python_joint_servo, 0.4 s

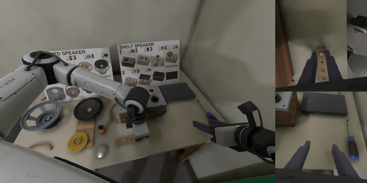R joints 13 40 -21 138 -145 86 23, 444 -175 113, 58 26 -77, 41 -91 0, 60. L joints 82 31 -101 121 -103 81 34, 334 87 39, 0 0 -100, -84 -54 0, 22. Torso joints 366. Base. Head 18 46. Camera 147 25 536, 66 22 -72, 31 -95 0
right.servo_j([0.222, 0.705, -0.362, 2.411, -2.526, 1.509, 0.409])
right.gripper.move(0.060)
left.servo_j([1.440, 0.538, -1.760, 2.109, -1.801, 1.409, 0.601])
left.gripper.move(0.022)
torso.move(0.366)
base.move(0.000, 0.000, 0.000)
head.move(0.318, 0.801)

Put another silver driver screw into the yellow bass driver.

left.servo_j([1.422, 0.534, -1.774, 2.101, -1.825, 1.397, 0.602])
left.gripper.move(0.023)
head.move(0.317, 0.801)
